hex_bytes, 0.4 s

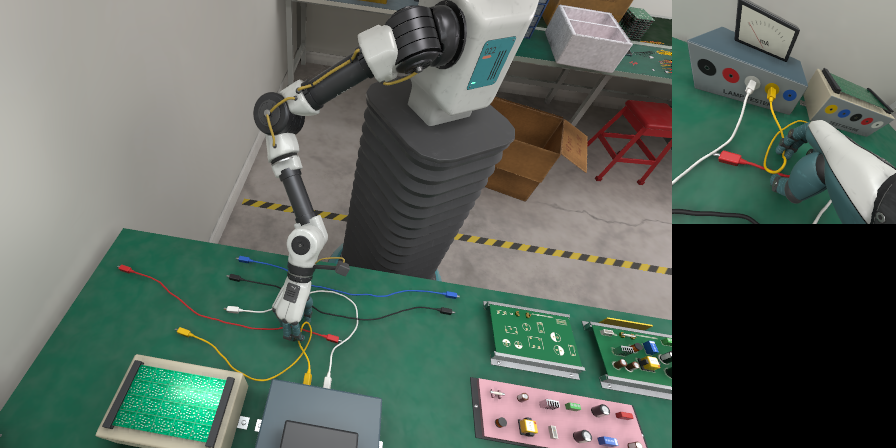R -16 841 334, 18 97 -14, -45 -5 -89, 29, tips 15 25 124, 25 69 126, 7 69 126, -10 40 66, -22 39 59. Base. Camera 870, 6 78 62, 100 -8 0

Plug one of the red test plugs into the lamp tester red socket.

79B80D8287EC7EA84AB5B8008008007F77F97F47F27F67F3800800800800800800800800800
